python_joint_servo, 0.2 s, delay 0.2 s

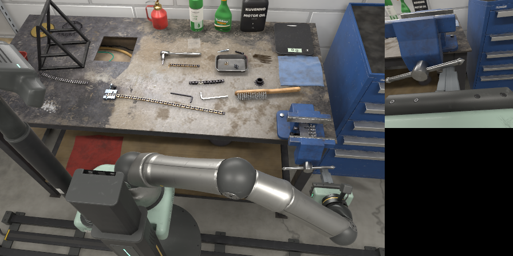R joints 107 54 9 74 65 86 -128, 120 -620 43, 96 1 -26, 1 -100 0, 0. Torso joints 410. Base. Camera -382 -278 977, 56 10 -82, 11 -99 -4
arm.servo_j([1.873, 0.944, 0.150, 1.295, 1.128, 1.508, -2.232])
arm.gripper.move(0.000)
torso.move(0.410)
base.move(0.000, 0.000, 0.000)

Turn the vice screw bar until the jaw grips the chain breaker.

arm.servo_j([1.923, 0.696, 0.163, 1.615, 1.150, 1.494, -2.307])
